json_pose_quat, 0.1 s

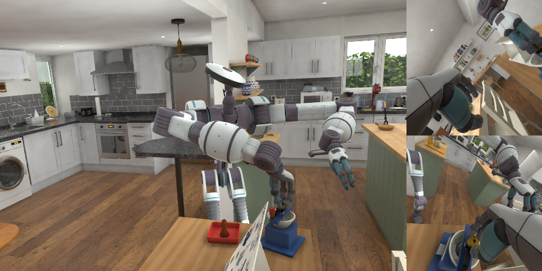R 723 25 179, 0 0 -100, -50 86 0, 19, tips 14 38 152, 35 77 154, 9 78 154. L 745 299 229, 57 7 -82, -75 44 -49, 45, tips 22 -25 153, 34 -91 154, 9 -91 155. Base. Camera 1728 -459 691, -96 18 -20, 19 98 -5
{"right": {"position": [0.723, 0.025, 0.179], "rotation": [0.001, -0.260, 0.965, -0.002], "gripper": 0.019, "thumb": [0.014, 0.038, 0.152], "index": [0.035, 0.077, 0.154], "middle": [0.009, 0.078, 0.154]}, "left": {"position": [0.745, 0.299, 0.229], "rotation": [0.273, -0.514, 0.803, -0.129], "gripper": 0.045, "thumb": [0.022, -0.025, 0.153], "index": [0.034, -0.091, 0.154], "middle": [0.009, -0.091, 0.155]}, "base": [0.000, 0.000, 0.000]}

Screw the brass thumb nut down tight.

{"right": {"position": [0.723, 0.025, 0.180], "rotation": [0.003, -0.255, 0.967, -0.001], "gripper": 0.006, "thumb": [0.012, 0.038, 0.152], "index": [0.034, 0.077, 0.154], "middle": [0.009, 0.077, 0.154]}, "left": {"position": [0.744, 0.299, 0.229], "gripper": 0.046}}
